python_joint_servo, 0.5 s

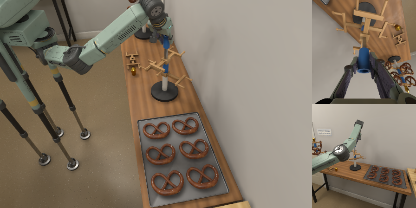R joints 42 107 -61 59 -66 100 141, 836 -2 339, 19 50 -85, -94 35 -1, 29. Torso joints 603. Base. Camera 895 -870 871, -8 66 -74, 99 12 0
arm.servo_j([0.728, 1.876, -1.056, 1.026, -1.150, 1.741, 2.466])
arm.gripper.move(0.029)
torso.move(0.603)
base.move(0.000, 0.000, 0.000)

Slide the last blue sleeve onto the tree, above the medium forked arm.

arm.servo_j([0.800, 1.767, -1.093, 1.202, -1.178, 1.646, 2.493])
arm.gripper.move(0.024)
